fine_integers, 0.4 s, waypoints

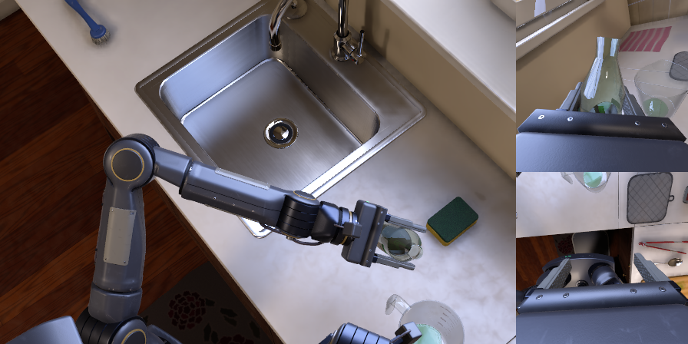R 337 -171 363, 0 0 -100, 0 -100 0, 110. L 600 -33 224, 62 -71 -32, -77 -48 -43, 60. Camera 188 -294 1523, 20 39 -90, 79 -60 -9
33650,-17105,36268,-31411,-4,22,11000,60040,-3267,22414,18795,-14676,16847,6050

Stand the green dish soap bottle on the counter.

33678,-17025,36258,-31421,-1,10,11000,62501,4398,19226,15880,-10389,15486,5386
